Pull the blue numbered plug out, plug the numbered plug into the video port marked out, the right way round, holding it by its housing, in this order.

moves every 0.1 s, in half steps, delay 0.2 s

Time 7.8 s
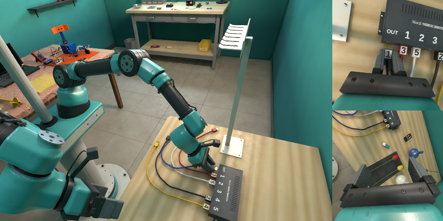C540 R456615307566573514565452441094 L535677367560576475462500408019

hold
hold
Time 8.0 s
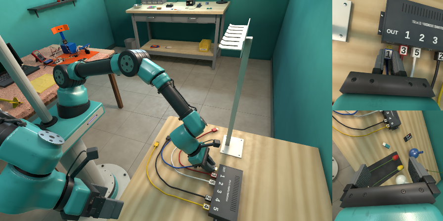C540 R456615307566573514565452441094 L535677367560576475462500408019

L502502498
L506502497500498500500
L508500497
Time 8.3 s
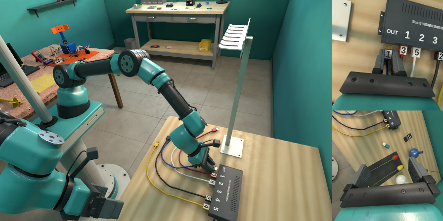C540 R456615307566573514565452441094 L535677367560576475462500408019

L506500497
L506502497
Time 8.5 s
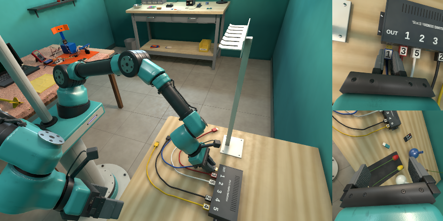C540 R456615307566573514565452441094 L536677367560576476462500407019

L509500495
hold
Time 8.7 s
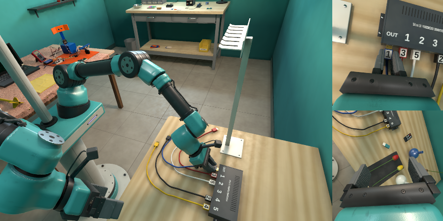C540 R456615307566573514565452441094 L536677367560576476463500407019

hold
hold
